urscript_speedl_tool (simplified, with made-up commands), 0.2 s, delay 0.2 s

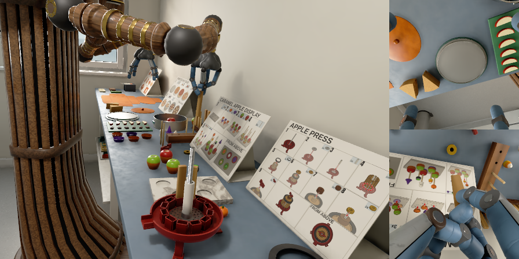R 51 175 1223, -4 99 12, 21 -11 97, 0, tips 0 34 121, 18 0 181, 0 20 182, 18 0 148. L -320 192 1824, 0 100 0, 72 0 -69, 195, tips 0 110 179, 110 0 179, 0 -110 179, -110 0 179. Base. Camera 479, 3 28 96, 100 -9 0

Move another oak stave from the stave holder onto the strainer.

right: speedl(in_tool([-0.046, -0.237, -0.041, 0.01, 0.01, -0.15]), a=5)
right: rq_move(255)
right: set_thumb([0.000, 0.000, 0.000])
right: set_index([0.000, 0.000, 0.000])
right: set_middle([0.000, 0.000, 0.000])
right: set_ring([0.000, 0.000, 0.000])
left: speedl(in_tool([0.000, 0.000, 0.000, 0.00, 0.00, 0.00]), a=5)
left: rq_move(0)
left: set_thumb([0.000, 0.000, 0.000])
left: set_index([0.000, 0.000, 0.000])
left: set_middle([0.000, 0.000, 0.000])
left: set_ring([0.000, 0.000, 0.000])
set_base([0.000, 0.000, 0.00])
